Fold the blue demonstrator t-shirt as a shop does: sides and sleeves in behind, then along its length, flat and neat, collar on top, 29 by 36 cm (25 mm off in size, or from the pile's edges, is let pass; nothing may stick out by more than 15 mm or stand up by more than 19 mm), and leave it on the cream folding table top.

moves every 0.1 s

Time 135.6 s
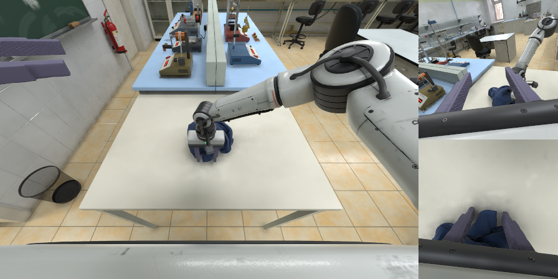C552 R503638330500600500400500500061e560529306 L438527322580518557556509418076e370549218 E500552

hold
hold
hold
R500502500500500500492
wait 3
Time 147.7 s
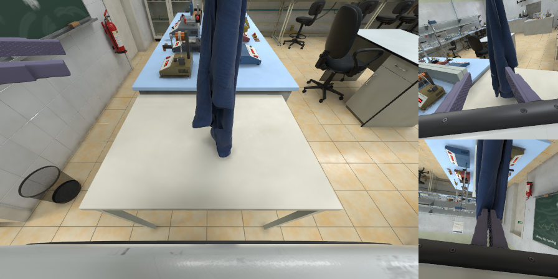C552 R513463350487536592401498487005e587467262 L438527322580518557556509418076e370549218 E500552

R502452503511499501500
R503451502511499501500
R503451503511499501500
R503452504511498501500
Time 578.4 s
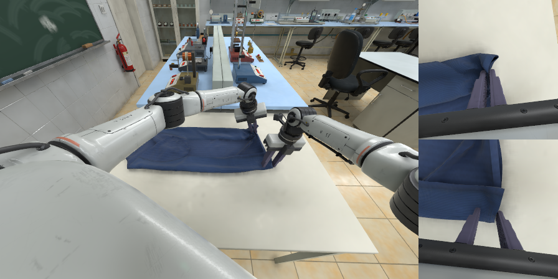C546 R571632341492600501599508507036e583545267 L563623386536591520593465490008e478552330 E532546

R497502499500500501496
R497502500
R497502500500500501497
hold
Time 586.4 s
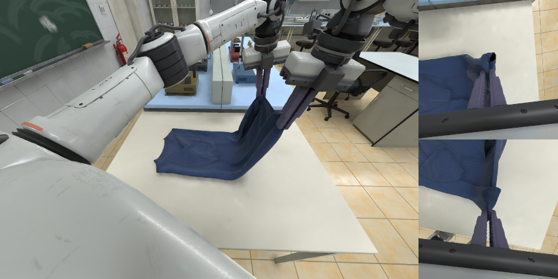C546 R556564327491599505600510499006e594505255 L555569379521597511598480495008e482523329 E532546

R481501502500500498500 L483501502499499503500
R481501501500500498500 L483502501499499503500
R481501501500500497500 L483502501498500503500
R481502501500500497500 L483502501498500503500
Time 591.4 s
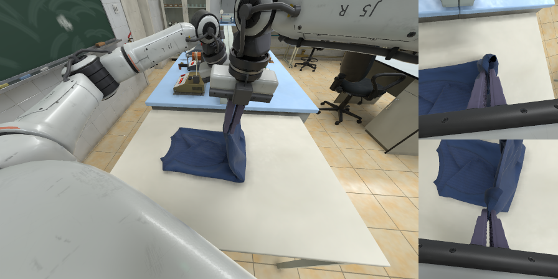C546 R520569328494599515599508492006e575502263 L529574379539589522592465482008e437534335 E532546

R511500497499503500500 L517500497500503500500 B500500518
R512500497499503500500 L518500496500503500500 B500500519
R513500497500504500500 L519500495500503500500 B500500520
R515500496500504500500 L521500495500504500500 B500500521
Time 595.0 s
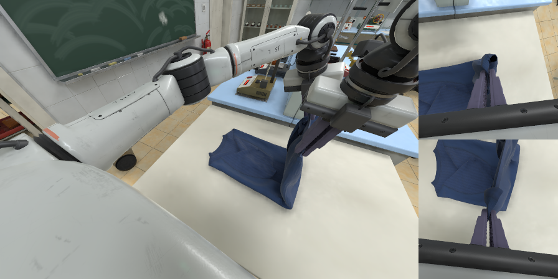C546 R564568309500599516587507451006e608497237 L593574351545589504576464445008e494530324 E532546

hold
hold
hold
hold
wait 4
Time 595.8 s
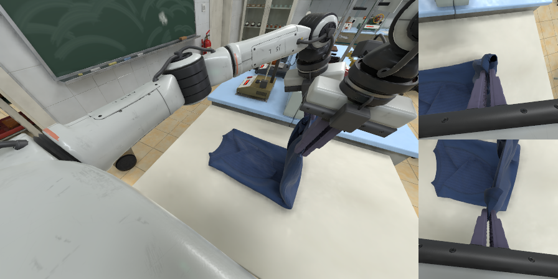C546 R564569309500599515587507451006e608497237 L593574351544590504576465445008e494529324 E532546

R489506506498501499500 L490505506498501500500
R478512512496501497500 L479511511496501499500
R474516515495501496500 L474514515495501499500
R475516513496501496500 L476514514495501500500
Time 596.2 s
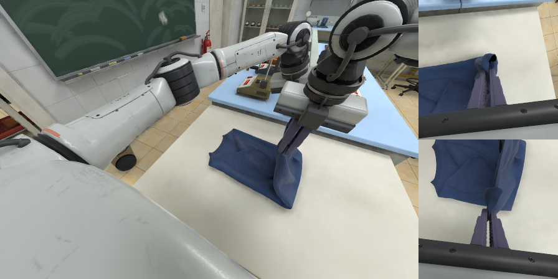C546 R555574314505599509586501450006e600498246 L585578356545589498575461447008e488533327 E532546

R477515511496501497500 L478513512495501500500
R477515512496501497500 L478514512495502499500
R478517512497501498500 L479515512495502499500
R480518511499501499500 L480516512495501499500
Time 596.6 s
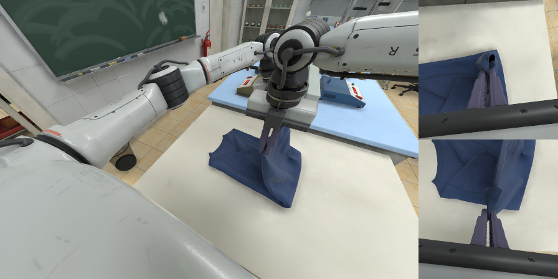C546 R546581319509600504586494448006e588502257 L575585361546588490573456448008e481538331 E532546

R482518510500501500500 L482515510495501499500
R481517510500501500500 L482516510496501499500
R481518511 L482516510496501499500
R482519510500501500500 L483517510496501500500
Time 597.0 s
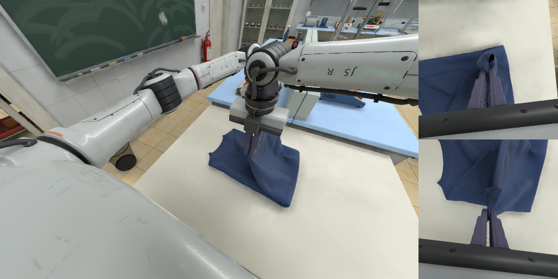C546 R538588323509600503585494448006e579507264 L568591365547587484572452450008e476542333 E532546

R484521509500500502500 L484518509497501500500
R484522509502500504500 L485520509499500499500
R484523509503500505500 L486521509499500499500
R484524508503500505500 L486522508
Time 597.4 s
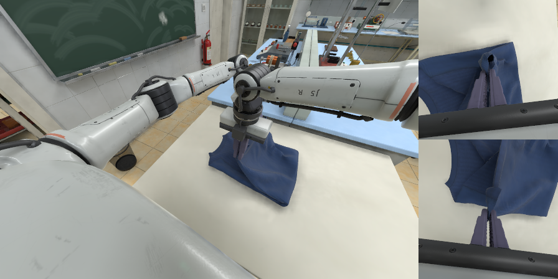C546 R530599327504600506585500447006e575514267 L561601369548586481571449451008e472547333 E532546

R485524508503501505500 L486522508499501499500
R485523509503501504500 L486522508
R485522508502500504500 L486520508500500499500
R486522507502500505500 L487520507
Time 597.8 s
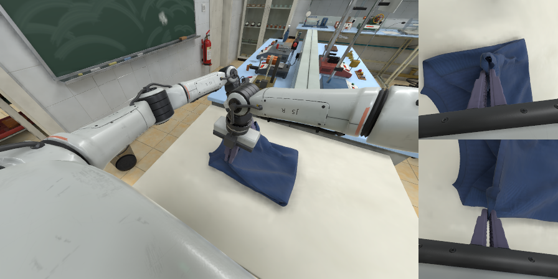C546 R524609331497600509584507447006e573521270 L554610373549585480570448451008e469551333 E532546

R488519507503500504500 L489518506
R490517505503499503500 L490516506
R491516504503499503500 L491514505501500499500
R492514504503500503500 L492514504
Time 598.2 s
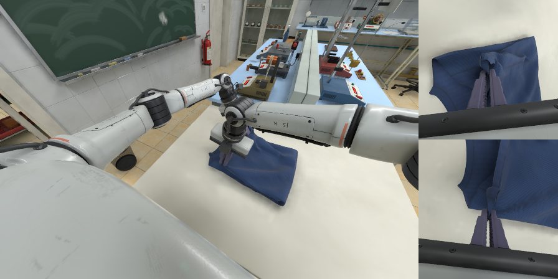C546 R519617333492599513584513448006e572526271 L550617375549585480569448450008e466555333 E532546

R494508502 L495508503
R498502501 L499502501
hold
hold
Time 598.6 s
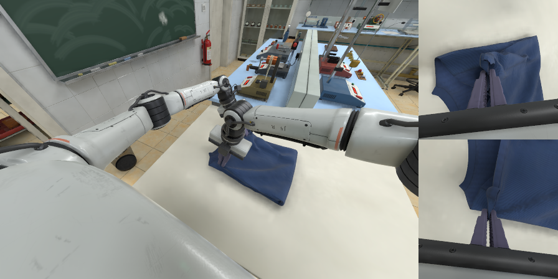C546 R518618334491599514584515448006e572528271 L549618375549585480569448450008e466556333 E532546

hold
hold
R500502501 L497501503500500499500
R499503501 L495502505499500498500
R498504501500500501500 L493503506498499498500
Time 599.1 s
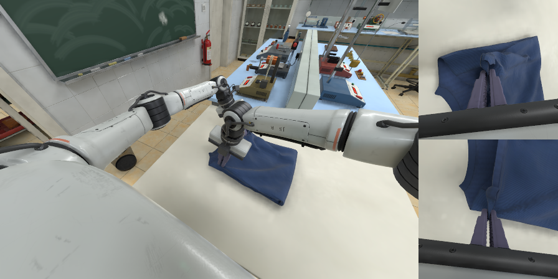C546 R518619334491599514584515448006e571528271 L548619376551584480569447450008e466556333 E532546

R498504502501500501500 L494503505498499498500
R499504502 L494503505499500498500
R498504501 L495503504499500498500
R498504501500500501500 L495504504499499498500
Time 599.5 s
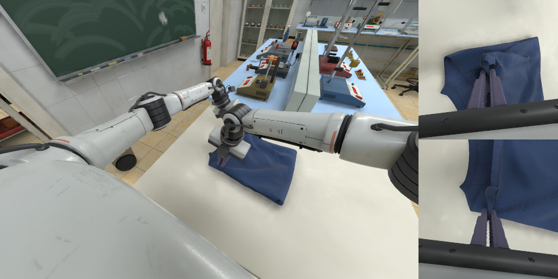C546 R517621335491598515584516448006e571530271 L545621378554581478567443452008e466557332 E532546

R498504501 L496504504499499498500
R499503501500500501500 L496503504
R498504501 L496503503500500498500
R498504501501500501500 L496504503499500497500
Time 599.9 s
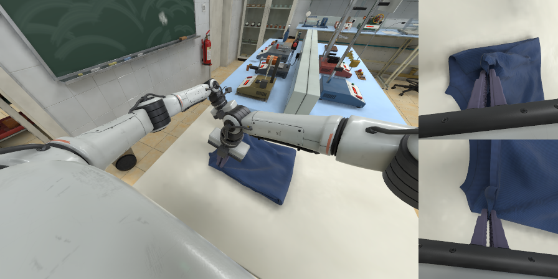C546 R517623335489598515584517448006e571531272 L543622380556580478566441453008e465558332 E532546

R498503501 L496504503499499498500
hold
L499501501
hold
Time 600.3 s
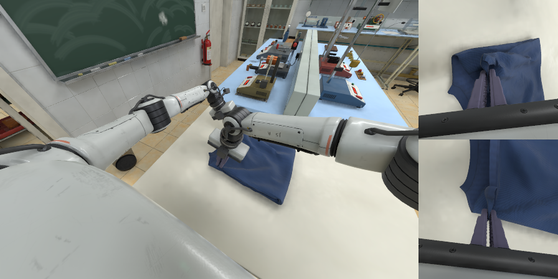C546 R517623335489598516584518448006e571532272 L542623380557579478565440454008e465558332 E532546

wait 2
R500501500
R499503500500500501503 L499501501502500503500
R498505500501500502509 L498502502504500506508
R498506501501500502500 L496503502504499508500
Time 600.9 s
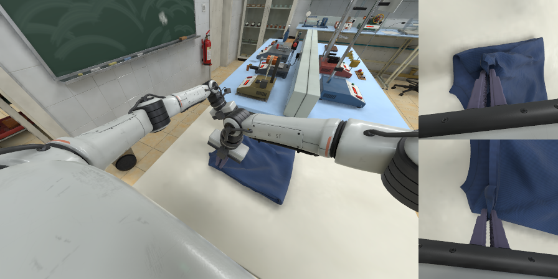C546 R516624335487598516583519448016e571532271 L542623381554582480568444452008e465558332 E532546

R498506501501499502505 L496504502504499508513
R498504502 L496503502
R498503502500500500505 L497502502501500501518
R497502502 L496502502
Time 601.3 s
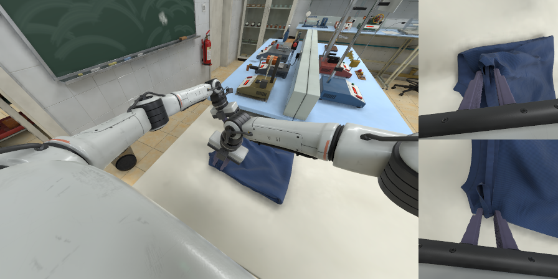C546 R515626336486597517583521449026e571534272 L540625382548586484572451451026e464557333 E532546

R496502502 L497502502500500501500
R495502502501500502500 L496501502500499502500
R494501503502500504500 L495500503501499503500
R494500505503500504500 L494500504502500504500
